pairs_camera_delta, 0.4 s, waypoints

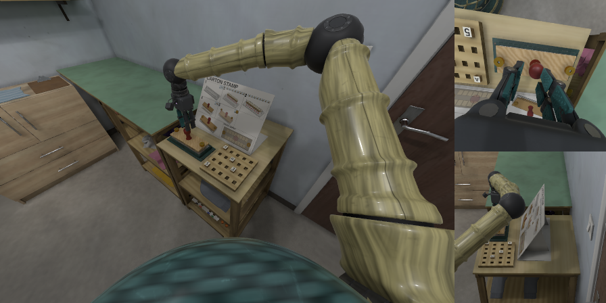R -189 -131 722, 0 70 72, -68 -52 51, 35. Head -5 46. Camera 566, 0 -70 -71

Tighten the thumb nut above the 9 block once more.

position x=+30 y=+18 z=-15 rotation rx=-0.3 ry=-28.7 rz=-29.0
